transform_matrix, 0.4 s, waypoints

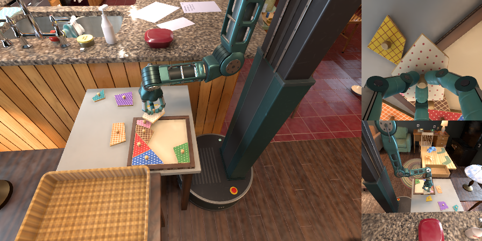R 373 -18 819, 0 -1 -100, -29 96 -1, 9, tips 0 -13 152, 12 7 151, -10 6 152. Base. Camera 310 537 1414, -7 -63 -77, -100 9 2
matrix: -0.956 -0.293 0.000 0.373 -0.293 0.956 -0.007 -0.018 0.002 -0.007 -1.000 0.819; gripper: 0.009; thumb: 0.000 -0.013 0.152; index: 0.012 0.007 0.151; middle: -0.010 0.006 0.152
base: 0.000 0.000 0.000

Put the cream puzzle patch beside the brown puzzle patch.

matrix: -0.633 -0.774 0.006 0.362 -0.774 0.633 0.002 0.057 -0.005 -0.004 -1.000 0.820; gripper: 0.000; thumb: 0.000 0.002 0.144; index: -0.006 -0.004 0.140; middle: 0.009 -0.005 0.140
